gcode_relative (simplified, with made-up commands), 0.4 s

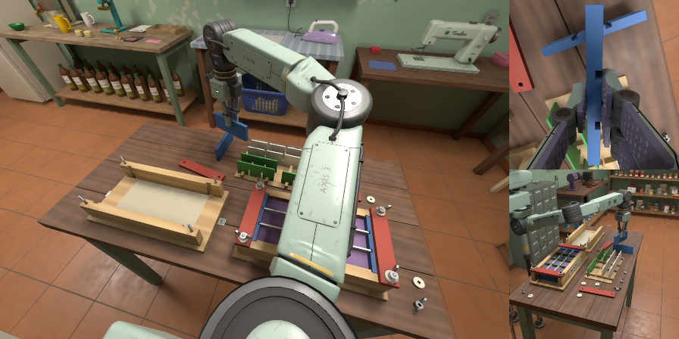R 778 257 155, 1 0 -100, 93 -37 1, 11. Base. Camera 232 21 547, 65 18 -74, 27 -96 0

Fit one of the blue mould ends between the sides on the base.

G91 G1 X-70.6 Y63.8 Z0.2 A0.1 B0.1 C-16.3 S0.0
